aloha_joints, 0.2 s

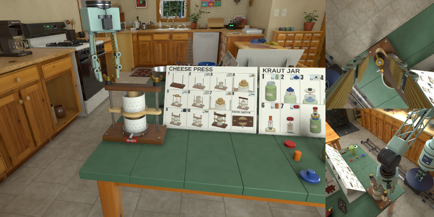R joints -5 44 80 0 56 137, 925 75 278, 0 0 -100, 74 -68 0, 60. Torso joints 144. Base. Camera 132 -280 491, 90 15 -40, 16 -99 -2
[-0.084, 0.773, 1.399, -0.001, 0.972, 2.396, 0.34, 0.144, 0.000, 0.000, 0.000]

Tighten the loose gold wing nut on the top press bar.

[-0.083, 0.750, 1.394, -0.001, 0.999, 2.396, 0.34, 0.144, 0.000, 0.000, 0.000]
